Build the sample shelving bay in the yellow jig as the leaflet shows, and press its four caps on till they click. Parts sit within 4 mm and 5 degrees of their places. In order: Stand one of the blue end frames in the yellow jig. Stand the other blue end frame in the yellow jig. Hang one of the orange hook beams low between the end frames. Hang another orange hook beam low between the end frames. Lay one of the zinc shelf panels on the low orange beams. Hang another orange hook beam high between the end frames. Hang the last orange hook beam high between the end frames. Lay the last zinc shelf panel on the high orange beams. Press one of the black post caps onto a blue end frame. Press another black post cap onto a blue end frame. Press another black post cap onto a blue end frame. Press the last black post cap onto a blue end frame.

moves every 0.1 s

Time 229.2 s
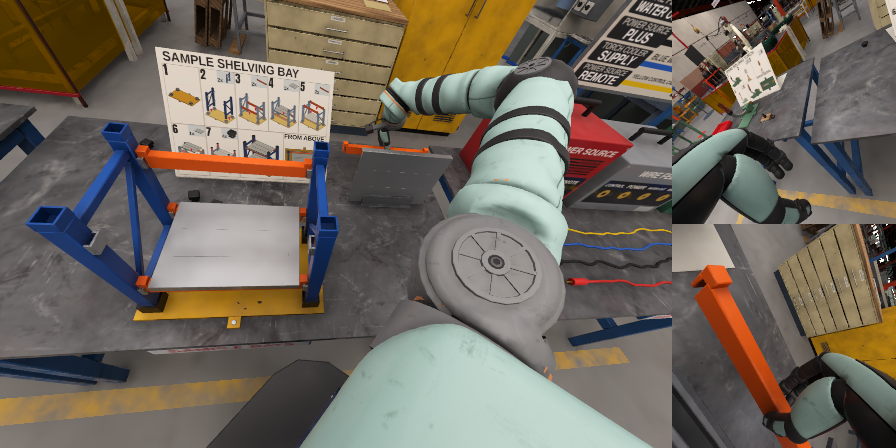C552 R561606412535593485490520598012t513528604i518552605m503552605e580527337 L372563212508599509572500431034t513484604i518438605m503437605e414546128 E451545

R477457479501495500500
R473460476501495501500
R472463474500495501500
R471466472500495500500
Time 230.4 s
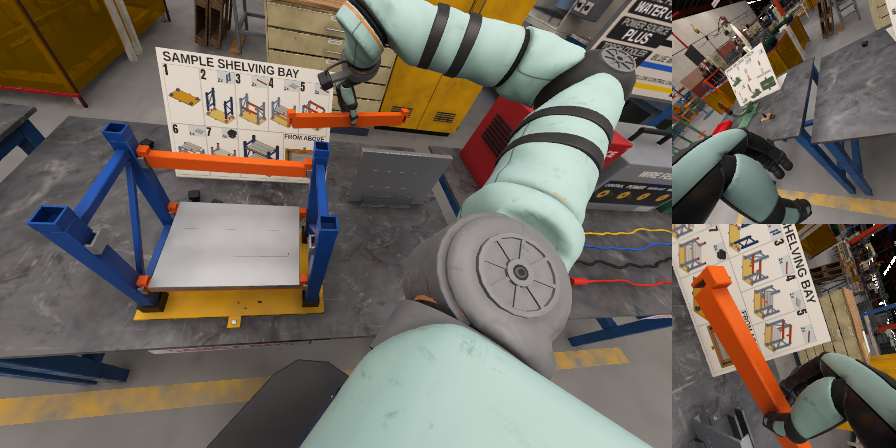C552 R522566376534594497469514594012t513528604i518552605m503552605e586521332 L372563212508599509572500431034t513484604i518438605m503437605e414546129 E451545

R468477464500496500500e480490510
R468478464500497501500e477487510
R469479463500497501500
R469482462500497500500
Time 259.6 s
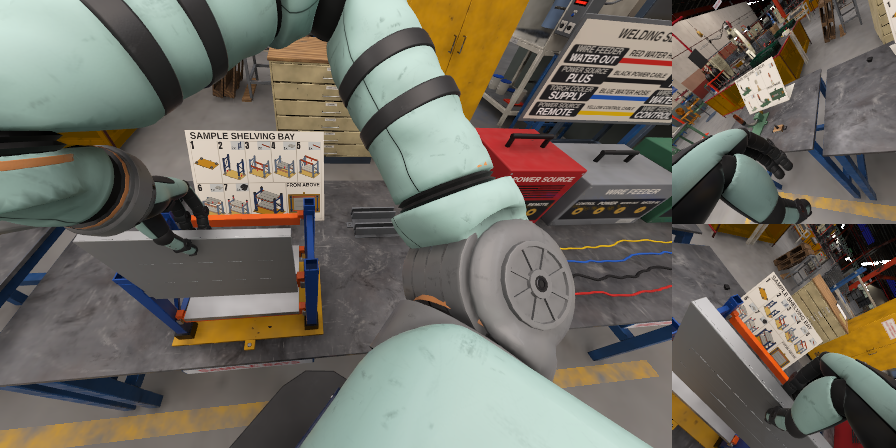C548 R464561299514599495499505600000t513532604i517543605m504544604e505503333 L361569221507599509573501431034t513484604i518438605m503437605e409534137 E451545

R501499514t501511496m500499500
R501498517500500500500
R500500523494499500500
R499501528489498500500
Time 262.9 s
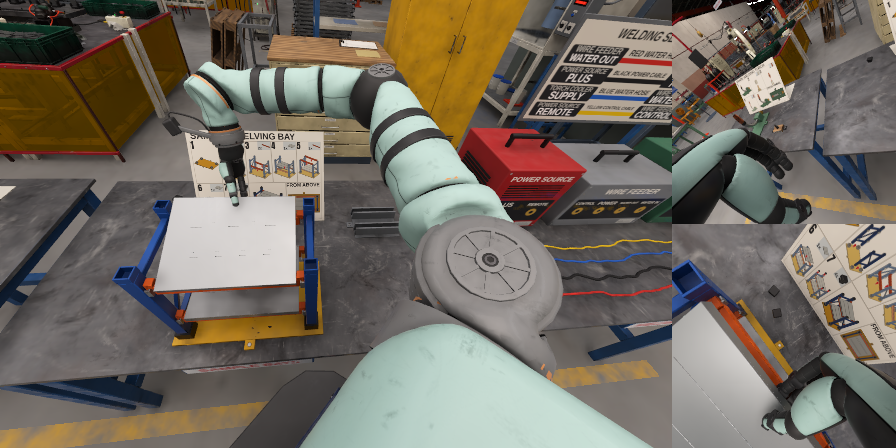C548 R458589346521558422495581559007t513527606i519548607m503545605e524536353 L361569221507599509573501431034t513484604i518438605m503437605e409535137 E451545

hold
hold
R501498504
R501499505500500500500t502512497i498491497m500498499
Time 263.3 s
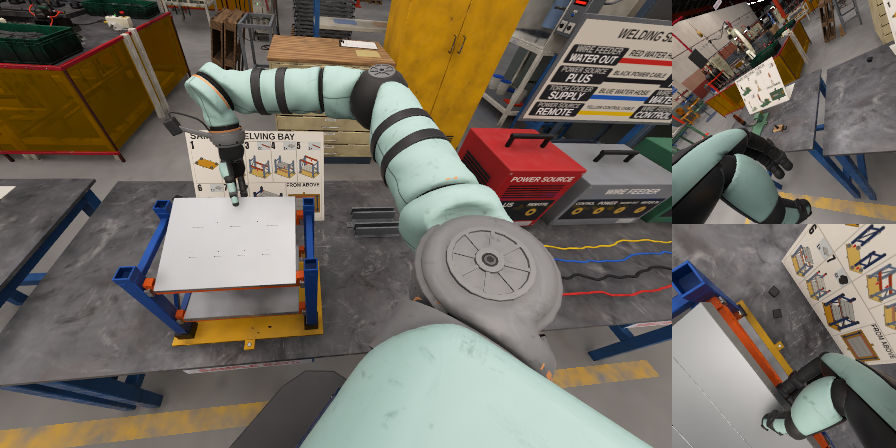C548 R458589347521558421494581558008t513526606i519547607m503545605e524536353 L361569221507599509573501431034t513484604i518438605m503437605e409534137 E451545

R501500505498500500500t500504499i500498499m500499499
R501501505496500500500t499500500i500501500m500500499
R501502505494500499500t500499500i501502500m500501500
R501503504492500499500t500501500i500499500m500499499
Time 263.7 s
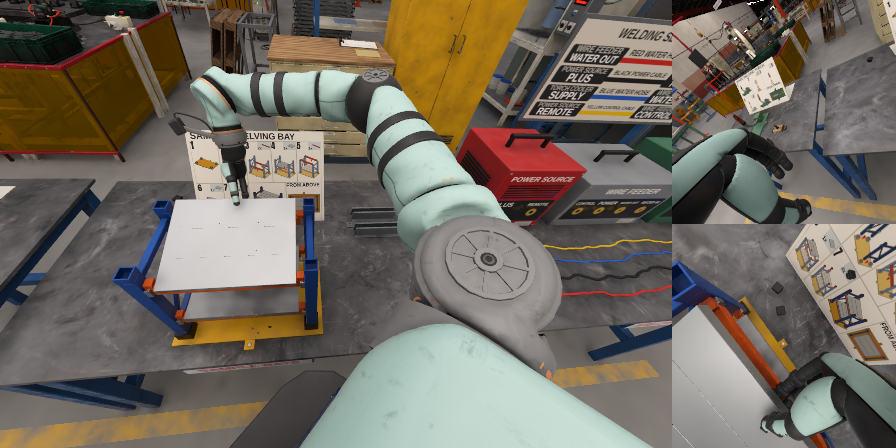C548 R458590348522553418495585553012t513525606i519549607m503548606e523538352 L361569221507599509573501431034t513484604i518438605m503437605e409534136 E451545

R501504503491500499500t500500499i500501500m500498499
R501504502491500499500t500498499i500502499m500500498
R501505502492500499500t500493499i500510499m501507498
R501505503493500499500i499510498m501510497
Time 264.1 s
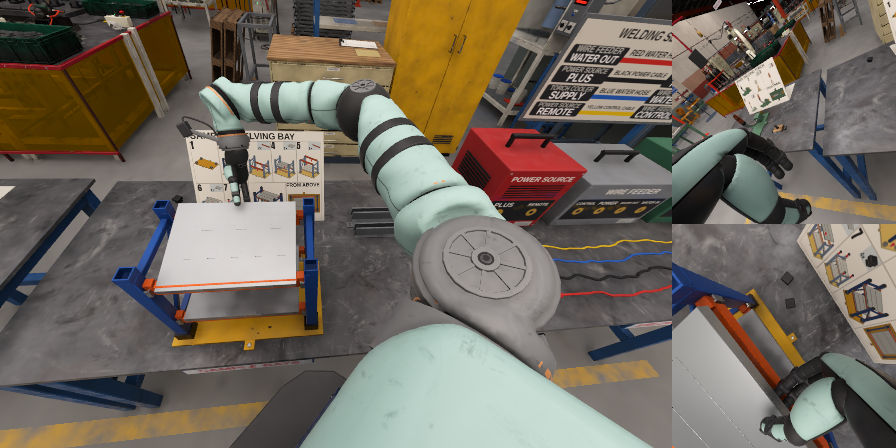C548 R458593349522539411497592540022t513521605i519555606m503555606e519541352 L361569221507599509573501431034t513484604i518438605m503437605e409535136 E451545

R501504505496500500500t500497499i499506499m501508497
R501504505t500501499
R501504502t500502500i499498500
R501505500i499497500m500498501
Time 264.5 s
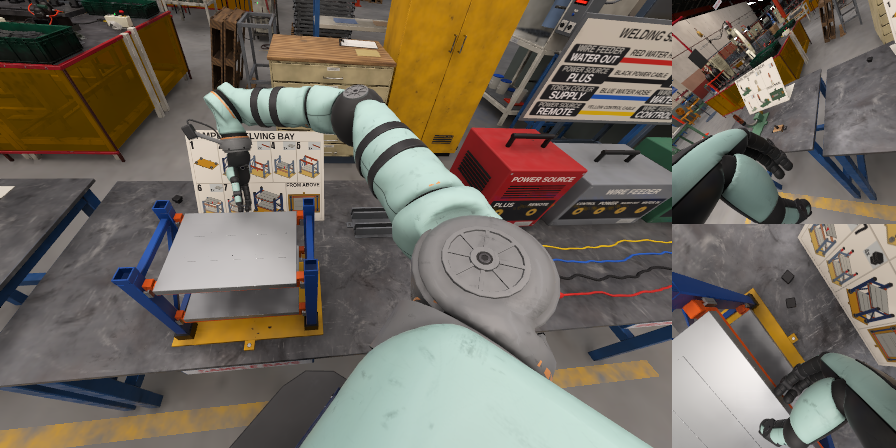C548 R458595351522537410496593537027t513520604i518559605m504561603e517543351 L361568221507599509573501431034t513484604i518438605m503437605e409535136 E451545

R501505500m500497502
R502505500i500499500
R502505501
R501505502
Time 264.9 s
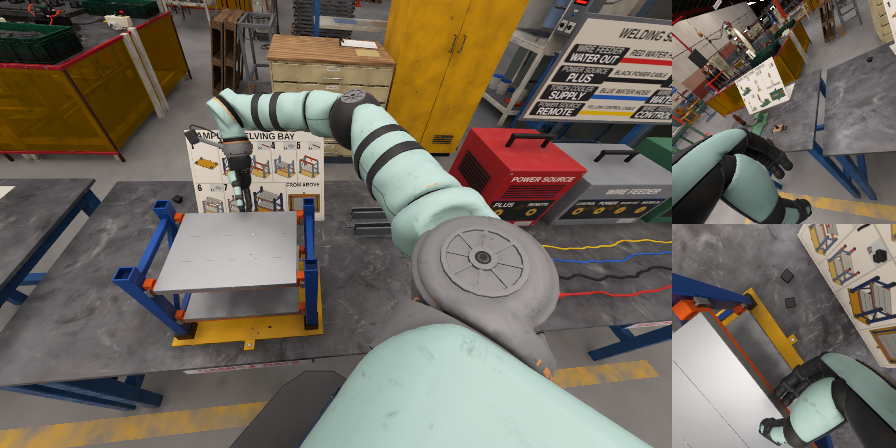C548 R458599351522537410496593537024t513521605i518558605m504558605e516545351 L361569221507599509573501431034t513484604i518438605m503437605e409535136 E451545

R501504502
R501503504
R500501510
R500498514
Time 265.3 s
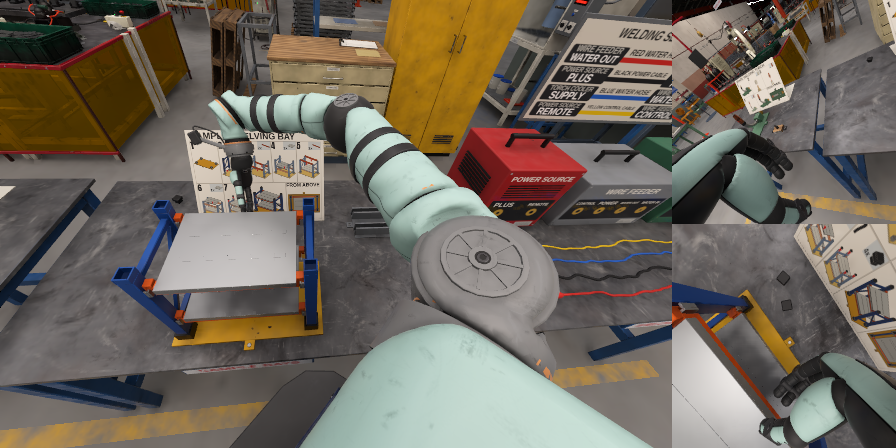C548 R457600355522537410497593537024t513521605i518558605m504558605e514546350 L361568221507599509573501431034t513484604i518438605m503437605e409535136 E451545

R500496511e488496495
R501497504
hold
R502498500
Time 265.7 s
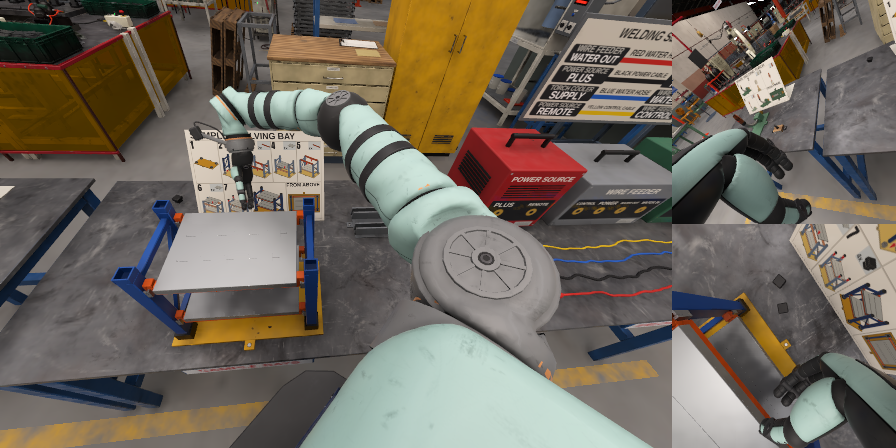C548 R458599357522537410497593537024t513521605i518558605m504558605e511545349 L361568221507599509573501431034t513484604i518438605m503437605e409535136 E451545

hold
hold
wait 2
R501499498
hold
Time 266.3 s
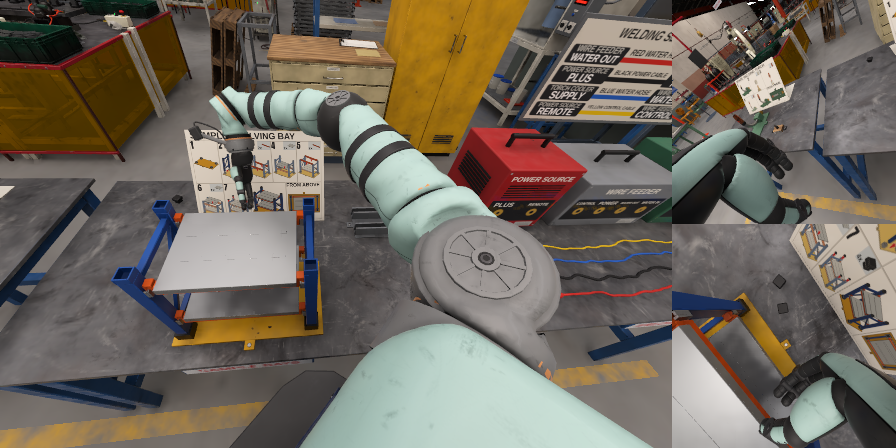C548 R457599357522537410496593538024t513521605i518558605m504558605e511545349 L361568221507599509573501431034t513484604i518438605m503437605e409535136 E451545

hold
L502496499t500501500i500499500m500499500
L502485499t500506500i500493500m500494500
L502476499i500494500
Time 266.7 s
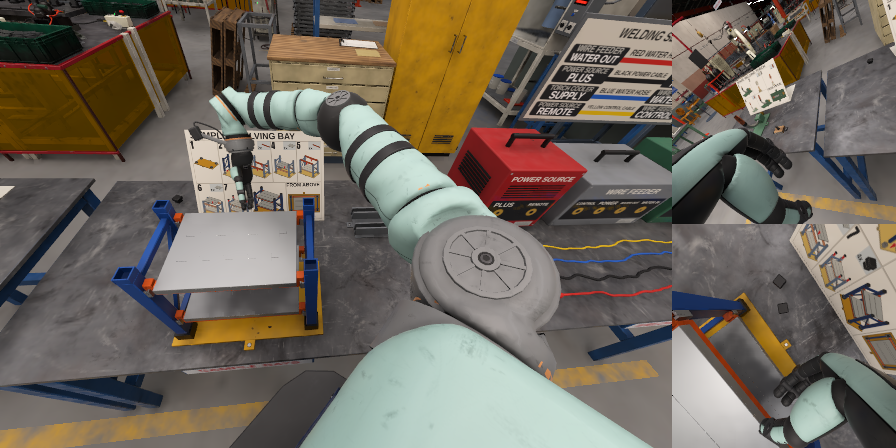C548 R457599357522537410497593538024t513521605i518558605m504558605e511545349 L361565221507599509573501431040t513487604i518434605m503434605e409534136 E451545

L502481500
hold
hold
hold
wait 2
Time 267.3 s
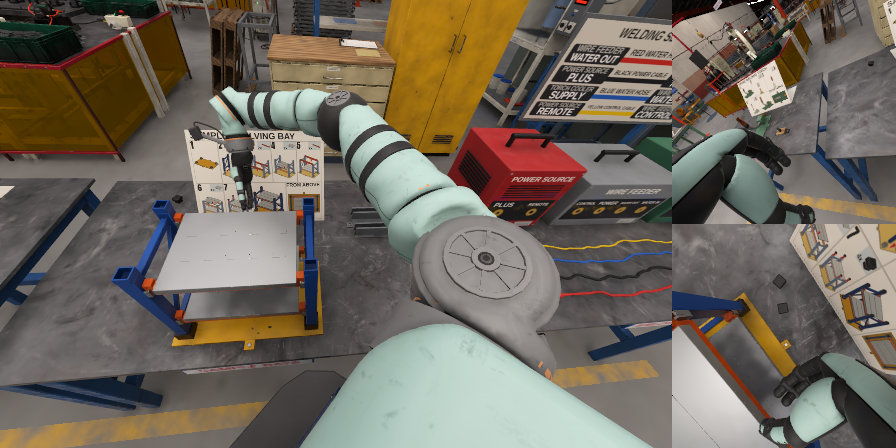C548 R457599357522537410496593538024t513521605i518558605m504558605e511545349 L361562221507599509573501431046t513490604i518432605m503432605e409532137 E451545

hold
L503499499
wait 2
L502498499
hold
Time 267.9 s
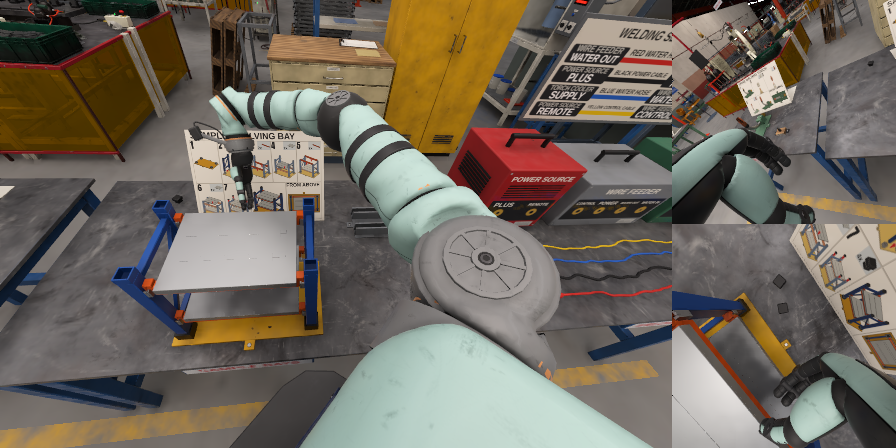C548 R457599357522537410496593538024t513521605i518558605m504558605e511545349 L361562221507599509573501431046t513490604i518432605m503432605e409532137 E451545

B501501497
B504504489
R501498499500501500500 B508509478
B512514467
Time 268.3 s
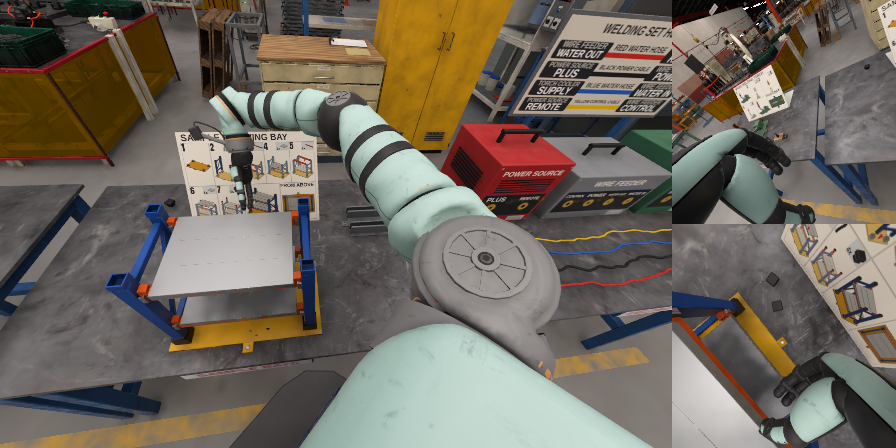C548 R457599357521537410496593537024t513521605i518558605m504558605e509545350 L361561221507599509573501431046t513490604i518432605m503432605e410532136 E451545

B516518456
R498499499 B520521447
B524524439
B526526432
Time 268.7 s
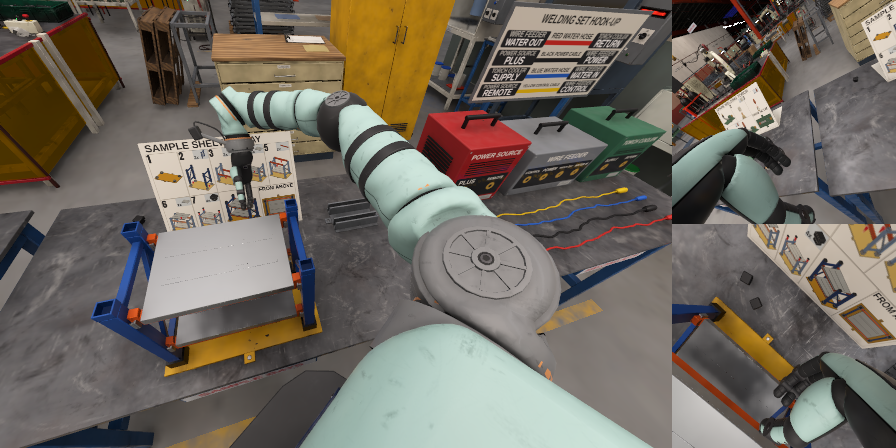C548 R457599357521537410497593538024t513521605i518558605m504558605e510545350 L361562221507599509573501431046t513490604i518432605m503432605e413532135 E451545

B528527427
B529528425
B529529424
R502499500 B529529424
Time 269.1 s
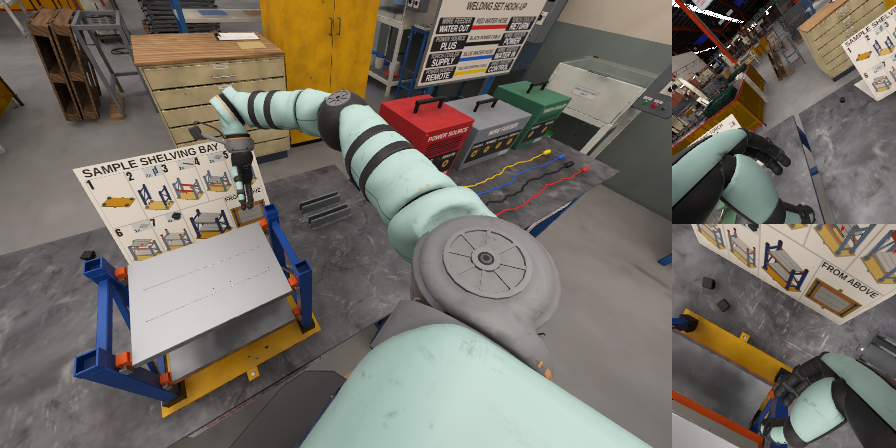C548 R457599357521537410497593538024t513521605i518558605m504558605e511545350 L361562221507599509573501431046t513490604i518432605m503432605e409532137 E451545

B528528427
B526526432
B524524438
B521521446
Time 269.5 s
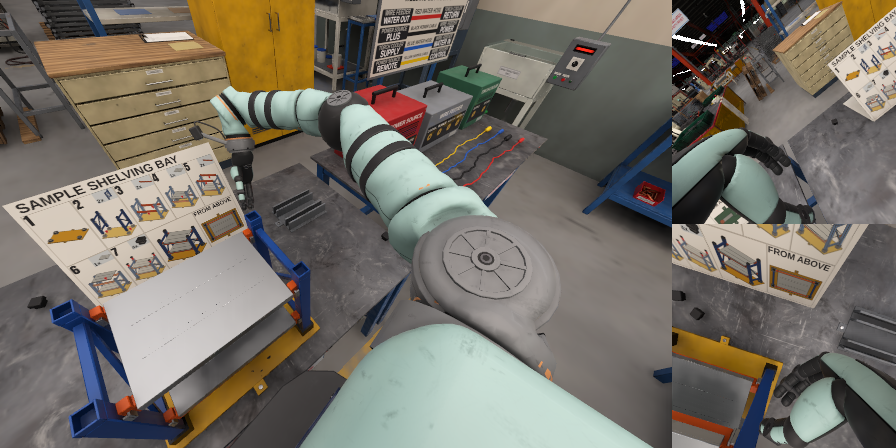C548 R458599357521537410497593538024t513521605i518558605m504558605e511545350 L361562221508599509573500431046t513490604i518432605m503432605e413532135 E451545

B517518455
B513514465
B508509476
B504505488
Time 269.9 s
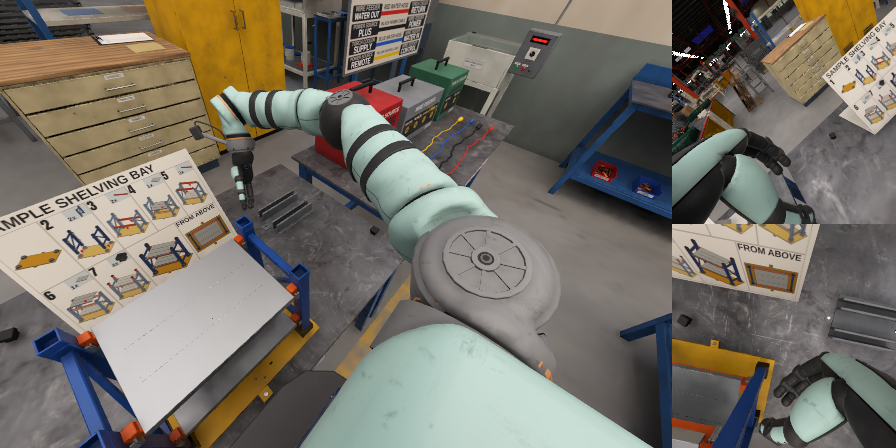C548 R458599357521537410497593538024t513521605i518558605m504558605e513544350 L362562221508599509573500431046t513490604i518432605m503432605e410532137 E451545

hold
hold
hold
hold
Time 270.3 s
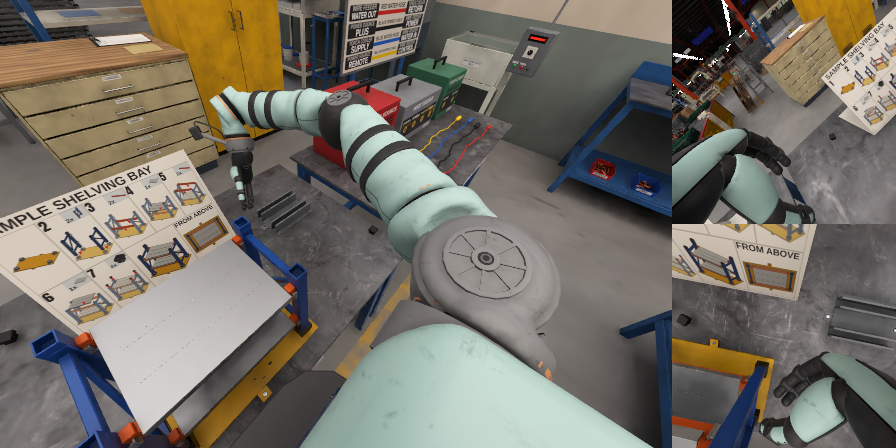C548 R457599357521537410497593538024t513521605i518558605m504558605e511545350 L361562221507599509573501431046t513490604i518432605m503432605e409532137 E451545

hold
hold
hold
hold
E503500
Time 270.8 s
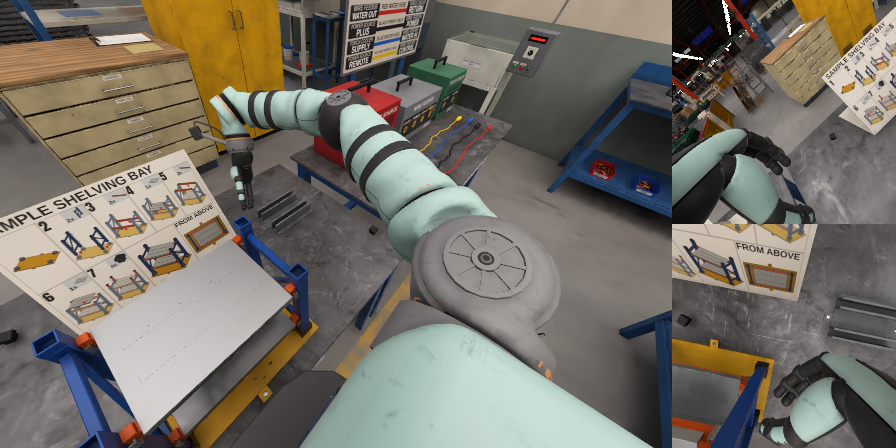C548 R457599357521537410497593538024t513521605i518558605m504558605e512545350 L361562221507599509573501431046t513490604i518432605m503432605e409532137 E451545

E518500
E545501
E578501
E609502
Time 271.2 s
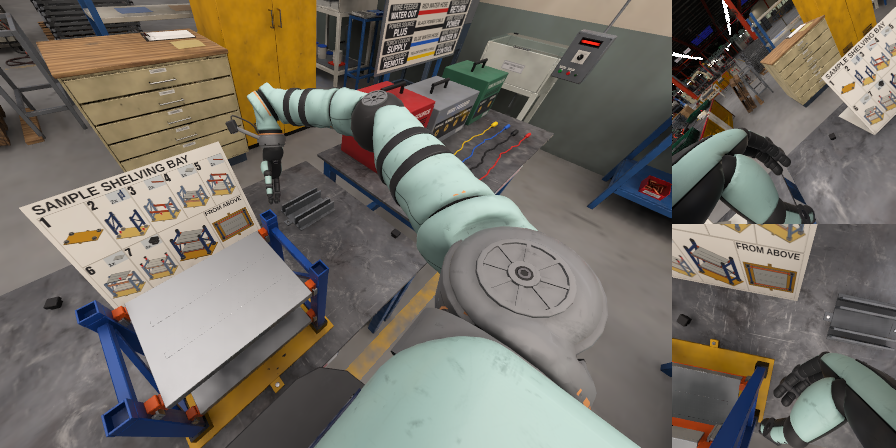C549 R478599362507537407503593538024t513521605i518558605m504558605e530544347 L361562244509599507561501421046t513490604i518432605m503432605e395532153 E460545

E632502
E645503
E645503
E633503
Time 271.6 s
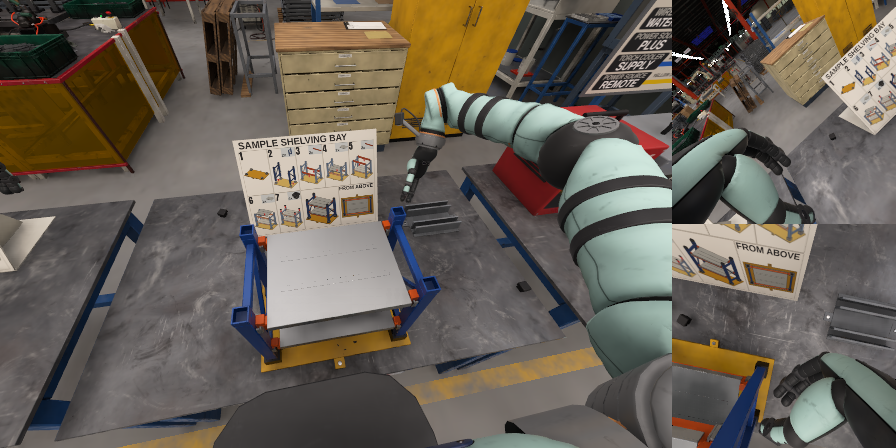C550 R547599357460537416521593531024t513521605i518558605m504558605e584544317 L386561313511599502513501401046t513490604i518432605m503432605e370532217 E490545

E611502
E579501
E545501
hold
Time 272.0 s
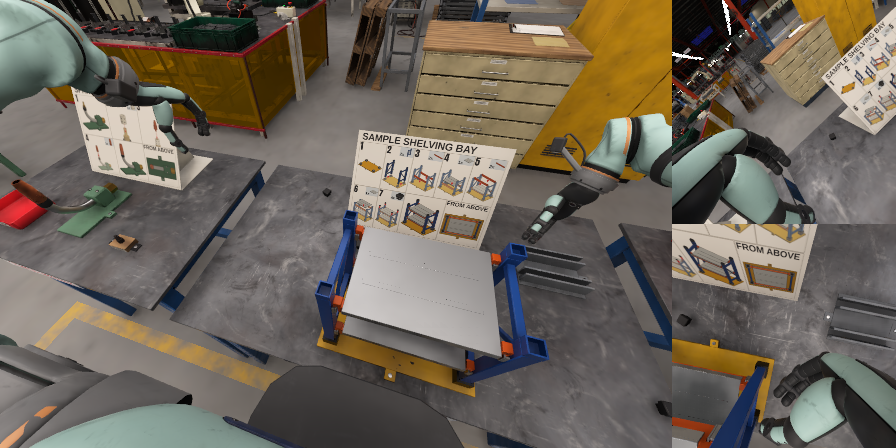C551 R598599324427537443533593518024t513521605i518558605m504558605e614544272 L435561356511599497467501405046t513490604i518432605m503432605e378532278 E517546

hold
hold
hold
hold
hold
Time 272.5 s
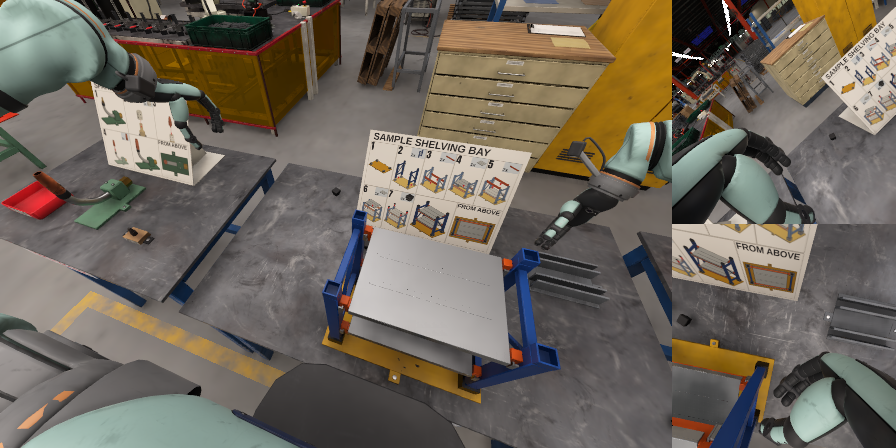C551 R602599320424537447534593517024t513521605i518558605m504558605e615544267 L440561359511599496463501407046t513490604i518432605m503432605e380532283 E519546

L500499498500498497500
L500501499500497494500
L502505499499496489500
L504509500499495485500
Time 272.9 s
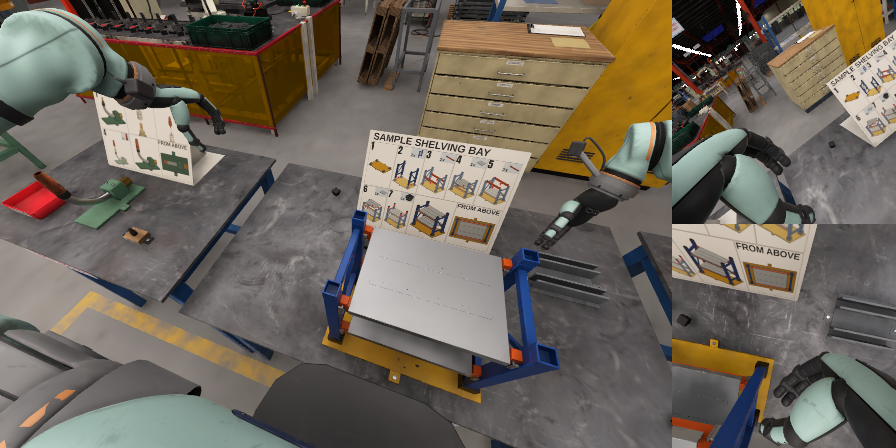C551 R602599320424537447534593517024t513521605i518558605m504558605e615544267 L441563360524597496469504405046t513490604i518432605m503431605e378537283 E519546

L509516501498497484500
L513521501498502485500
L517523501499508488500
L520525502501513491500
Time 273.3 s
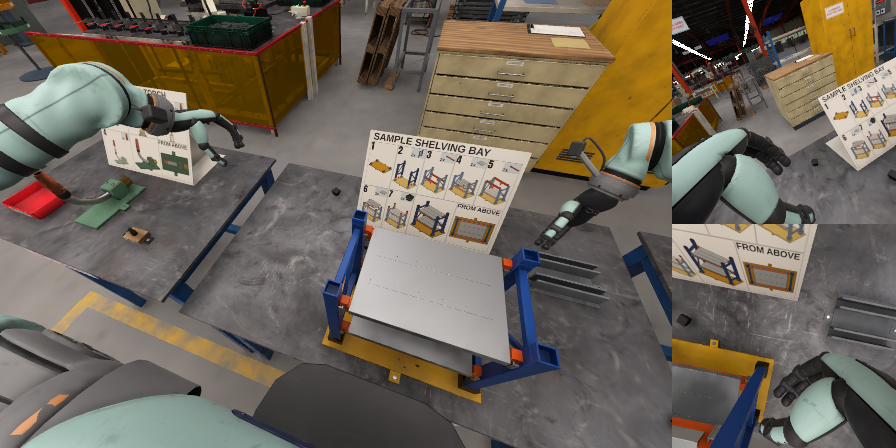C551 R602599320424537447534593517024t513521605i518558605m504558605e616544267 L448573361542590491464508407046t513490604i518432605m503431605e378548284 E519546

L521523501503516495500
L520519500504517499500
L519516500505516501500
L518515499506516502500
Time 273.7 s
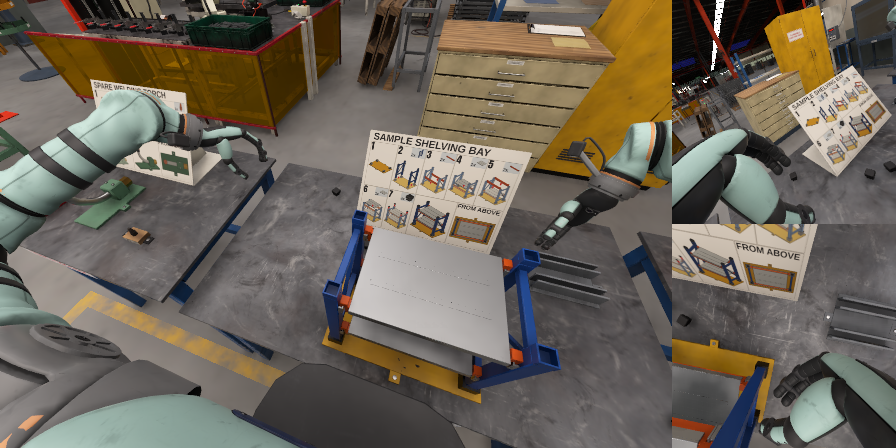C551 R602599320424537447534593517024t513521605i518558605m504558605e616544267 L457582361541590486442514420046t513490604i518432605m503431605e382560290 E519546

L517513499507516503500
L517512499508516503500
L516512498508515504500
L516512498507515504500
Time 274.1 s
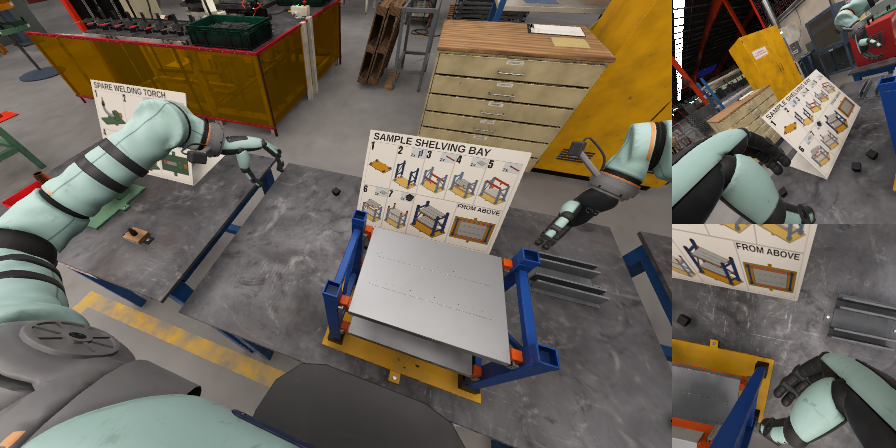C551 R602599320424537447534593517024t513521605i518558605m504558605e616544267 L464589361532594488423518439046t513490604i518432605m503431605e387568296 E519546

L516511498508515505500
L516511498508514505500
L517511498508514505500
L517511498509514505500
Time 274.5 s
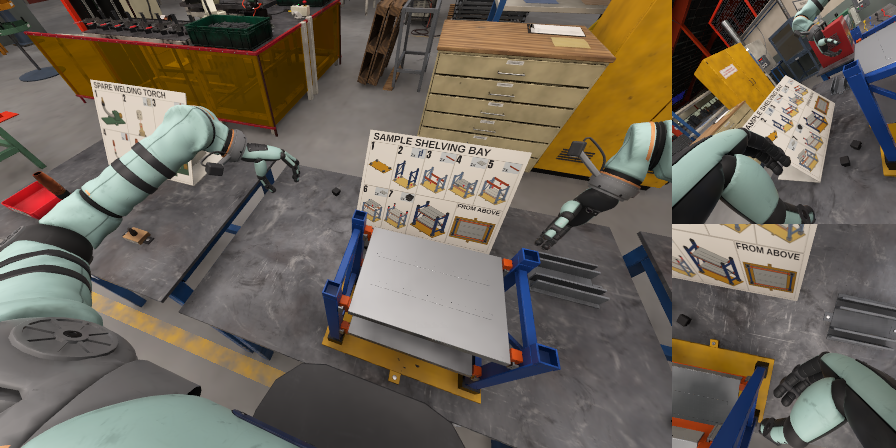C551 R602599320424537447534593517024t513521605i518558605m504558605e616544267 L471595361523597493410518460046t513490604i518432605m503431605e393573301 E519546

L517511497509514506500
L518512497509514506500
L518512497509514506500
L519512497509513506500e519512511
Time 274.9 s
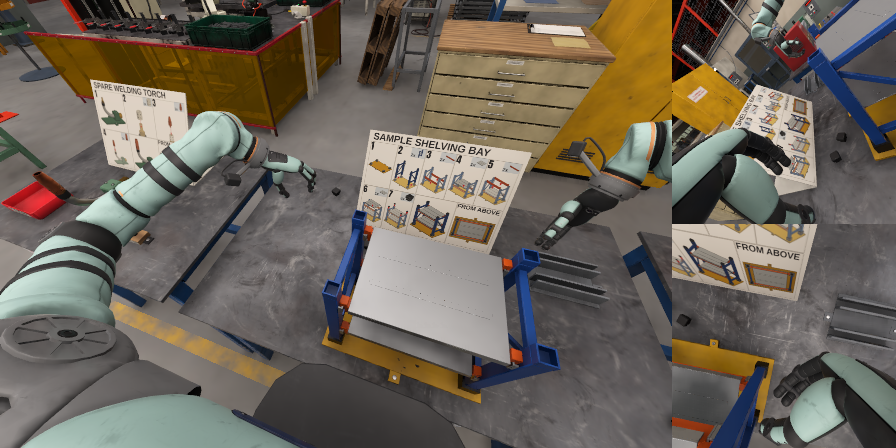C551 R602599320424537447534593517024t513521605i518558605m504558605e615544267 L479601360513599503402514483046t513490604i518432605m503431605e400577306 E519546

L520513497509513506500
L521514496509513507500
L524515496509513508500
L527517496509512507500
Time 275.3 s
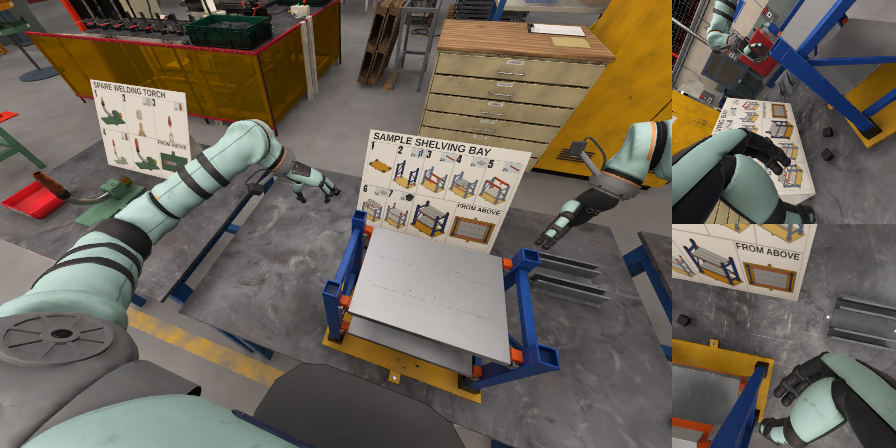C551 R602598320424537447534593517024t513521605i518558605m504558605e616544267 L489608360504599515400504504046t513490604i518432605m503431605e408581310 E519546

L531521495506508505500
L536525495503504502500
L539527496
L539528495501500500500
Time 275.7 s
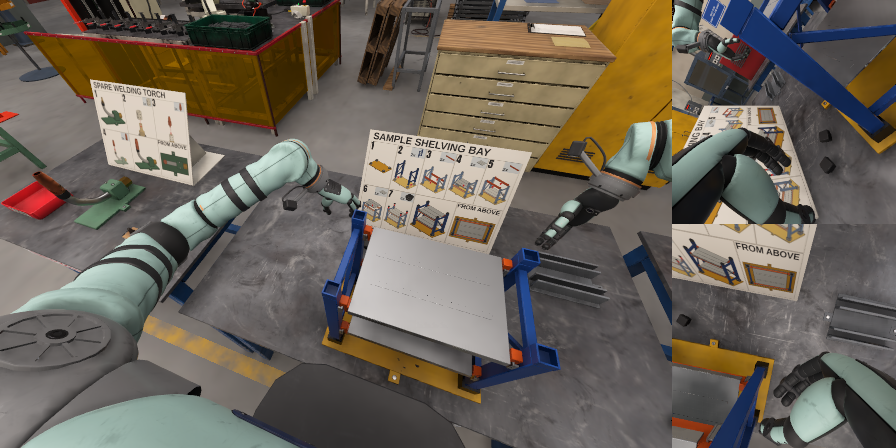C551 R602599320424537447534593517024t513521605i518558605m504558605e615544267 L503618358502598519400500510046t513490604i518432605m503431605e421588313 E519546

L538529495
L537530495e536520496
L532532496
L525532498
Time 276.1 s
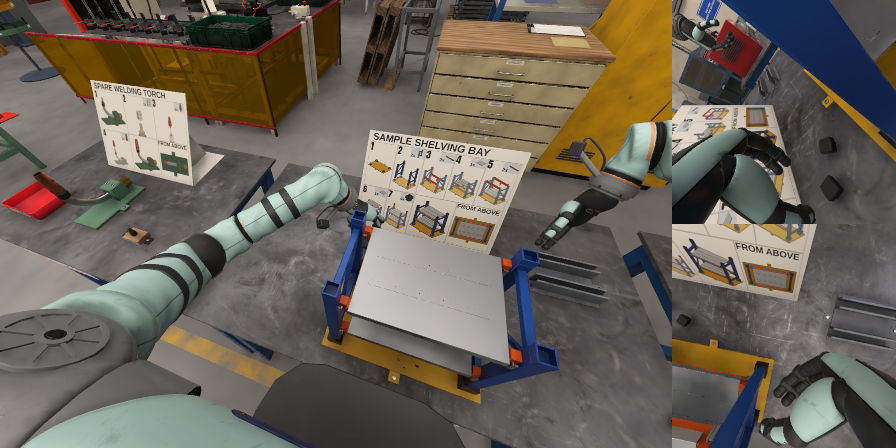C551 R602599320424537447534593517024t513521605i518558605m504558605e615544267 L520635357501598519401499510046t513490604i518432605m503431605e435596312 E519546

L515526499
L506517499
L501508499
hold
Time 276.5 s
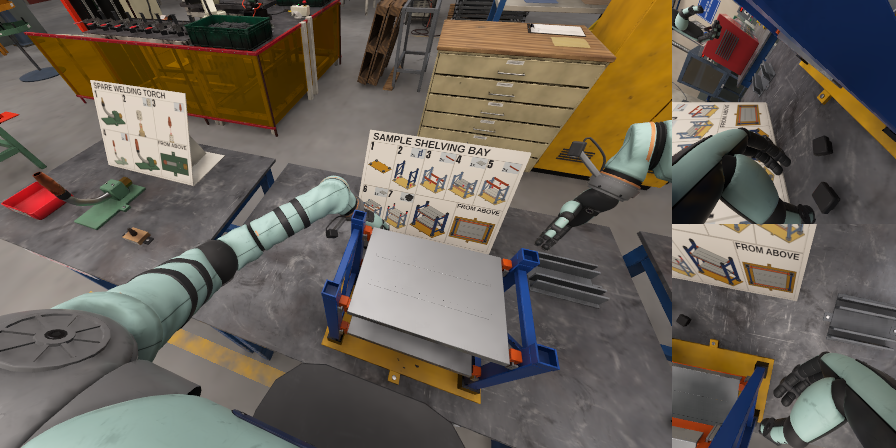C551 R602599320424537447534593517024t513521605i518558605m504558605e615544267 L523641357502598519400500510046t513490604i518432605m503431605e440599310 E519546

hold
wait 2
L499498500
L498498501
hold
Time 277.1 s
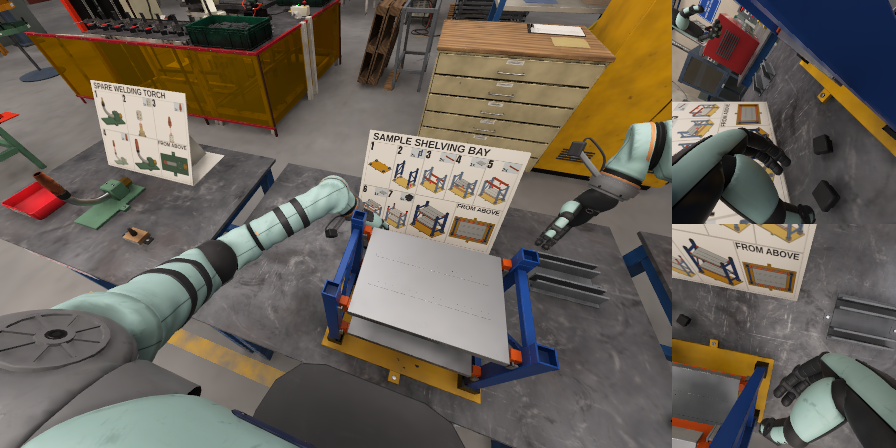C551 R602599320424537447534593517024t513521605i518558605m504558605e615544267 L523641357502598519400500510046t513490604i518432605m503431605e440599310 E519546

hold
hold
L500503500
L500509501
L500516501
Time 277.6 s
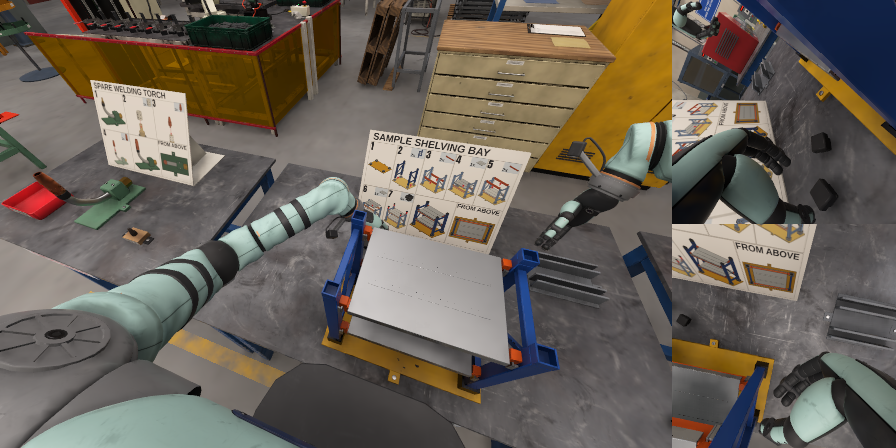C551 R602599320424537447534593517024t513521605i518558605m504558605e615544267 L523644358502598519400500510046t513490604i518432605m503431605e441600310 E519546

L500521501
L500522501
L499520501
L499515501
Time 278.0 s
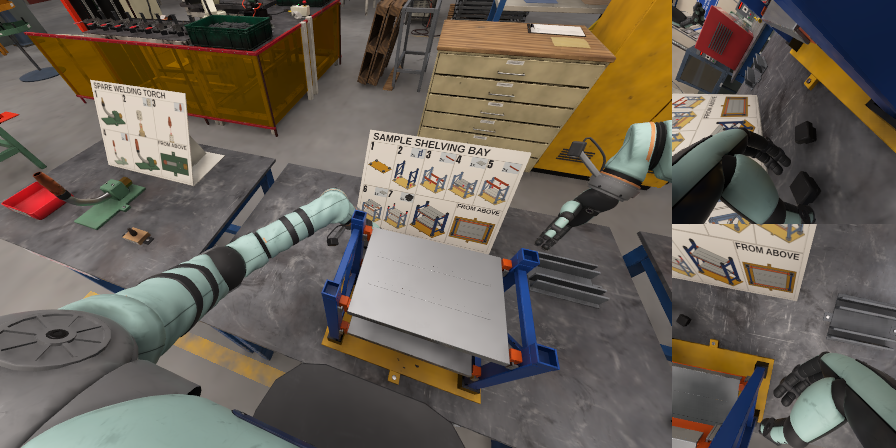C551 R602599320424537447534593517024t513521605i518558605m504558605e615544267 L523654359502598519400500510046t513490604i518432605m503431605e444602308 E519546

L499509500
hold
hold
Lt500496500i500503500m500503500
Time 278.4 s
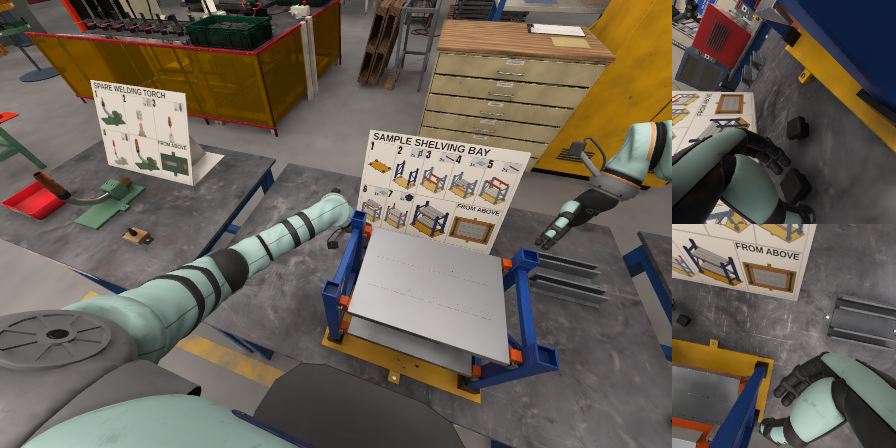C551 R602599320424537447534593517024t513521605i518558605m504558605e615544267 L523656359502598519400500510046t513490604i518432605m503431605e445603308 E519546

Lt500494500i500505500m500505500
Li500505500
Lt500496500i500505500m500505500
Lt500496500i500504500m500505500
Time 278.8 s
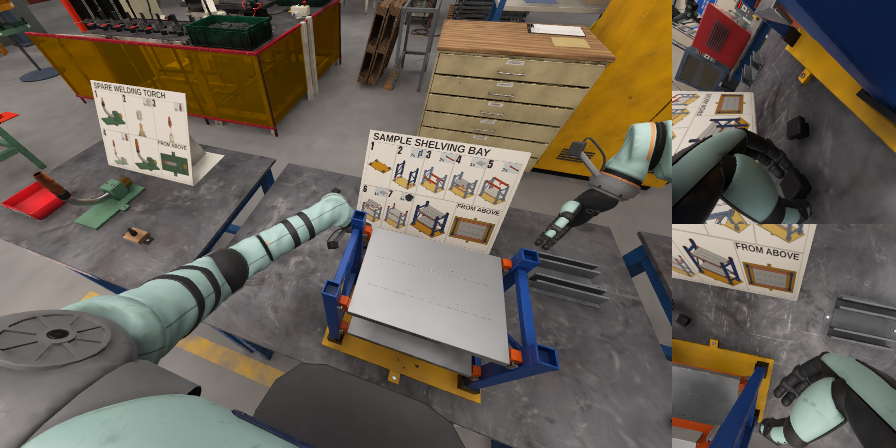C551 R602599320424537447534593517024t513521605i518558605m504558605e615544267 L523656359502598519400500510034t513484604i518438605m503438605e445603307 E519546

Li500504500m500505500
Lt500496500i500504500m500505500
Lt500496500i500504500m500505500
Lt500496500i500504500m500505500
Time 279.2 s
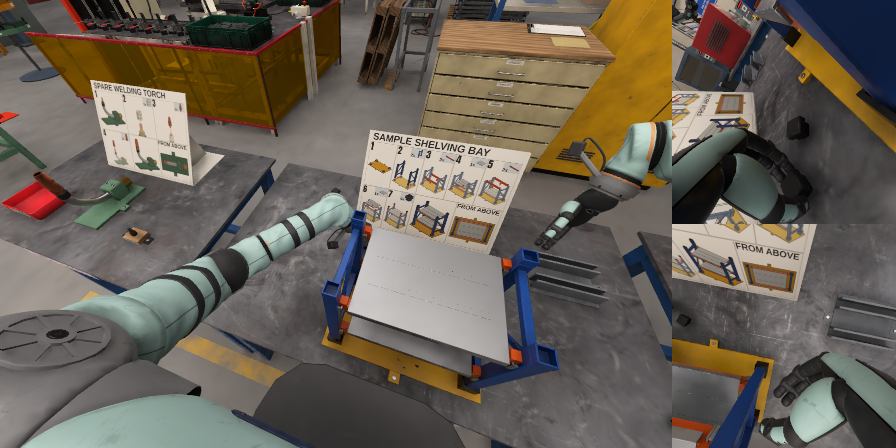C551 R602599320424537447534593517024t513521605i518558605m504558605e615544267 L523656359502598519400500510024t513480604i518443605m503444605e445603308 E519546

Lt500499500i500504500m500505500
Lt500498500i500501500m500501500
Lt500491498i500503499m500501499
Lt501485496i500506498m500503498
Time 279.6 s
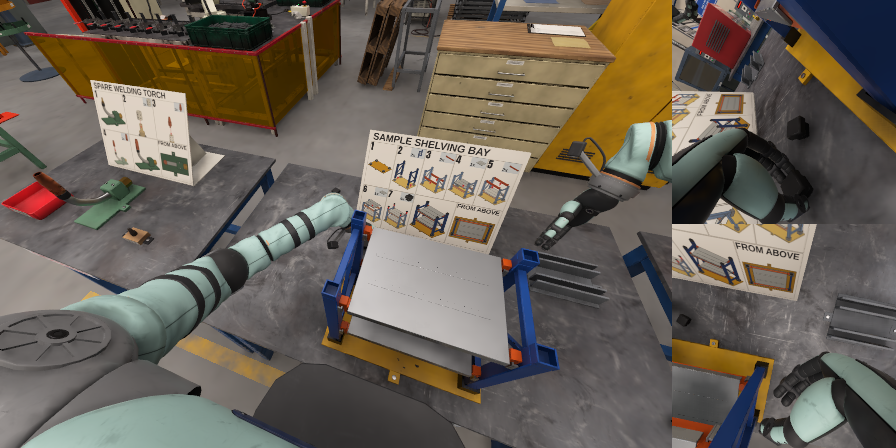C551 R602599320424537447534593517024t513521605i518558605m504558605e615544267 L523656359502598519400500510023t513479604i518444605m503444605e445603308 E519546

Lt501485496i500508498m500504498
Lt501485496i499510497m500506498
hold
hold
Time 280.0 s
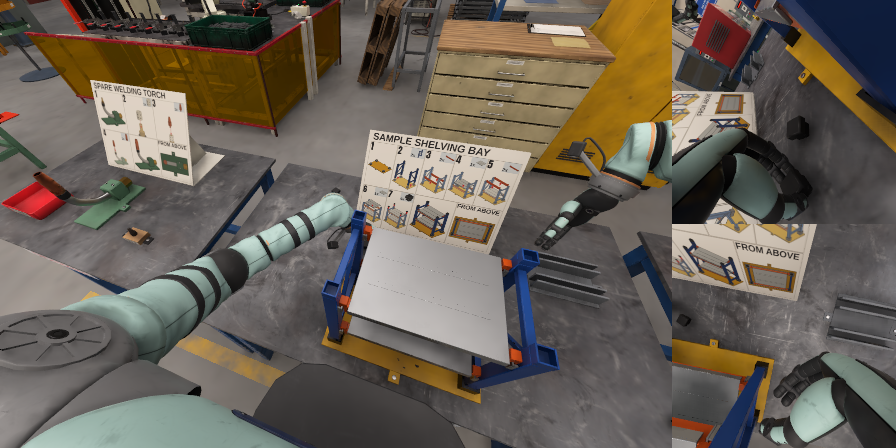C551 R602599320424537447534593517024t513521605i518558605m504558605e615544267 L523656359502598519400500510021t513478604i517444605m503445605e445603308 E519546

L500494499
L499489500
L499483500
L499480499
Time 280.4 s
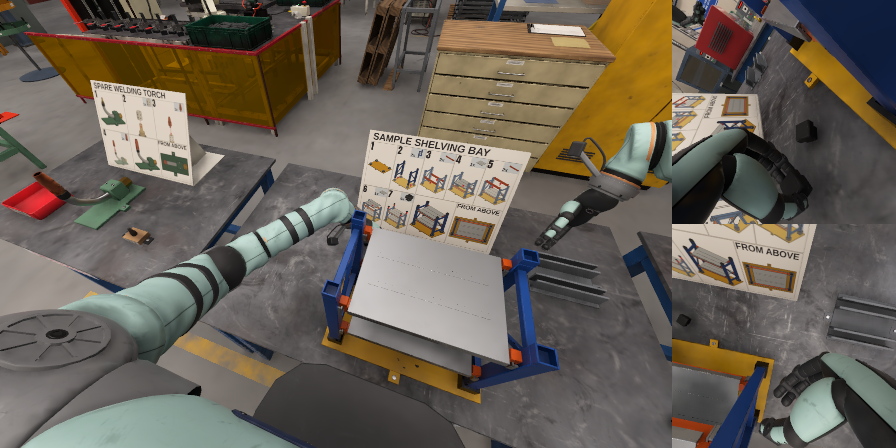C551 R602599320424537447534593517024t513521605i518558605m504558605e615544267 L523651359502598519400500510021t513478604i517444605m503445605e444602308 E519546

L499484499
L500489499
L500493499
hold
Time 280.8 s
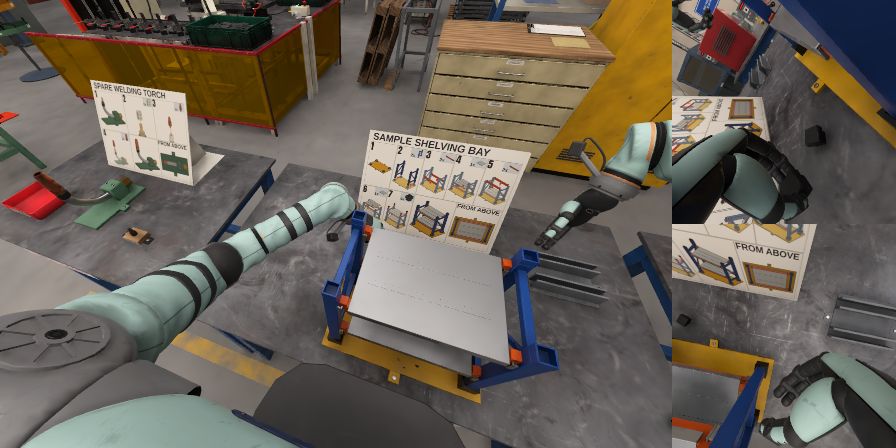C551 R602599320424537447534593517024t513521605i518558605m504558605e615544267 L523648359502598519400500510021t513478604i517444605m503445605e443600310 E519546

hold
hold
L499490503498500498500
L498479506496500496500
L497467507494500495500
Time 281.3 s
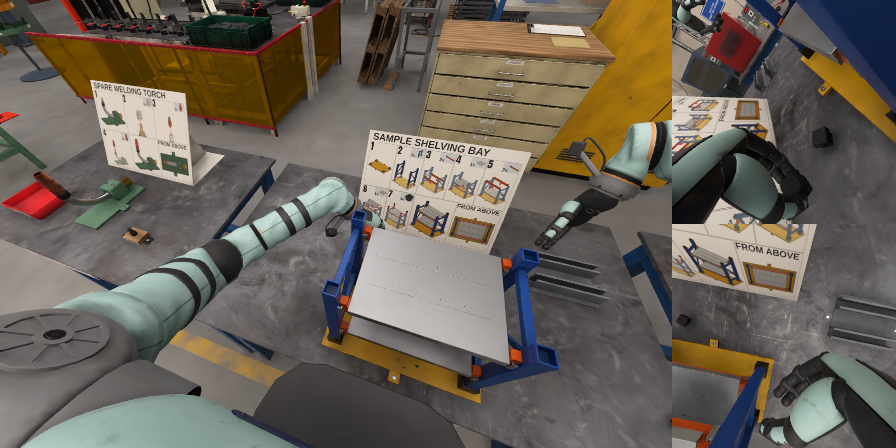C551 R602599320424537447534593517024t513521605i518558605m504558605e615544267 L523644360505599516400503509021t513478604i517444605m503445605e442599311 E519546

L496458506493500494500
L495453503493500495500
L495452498494501496500
L494452493494502496500
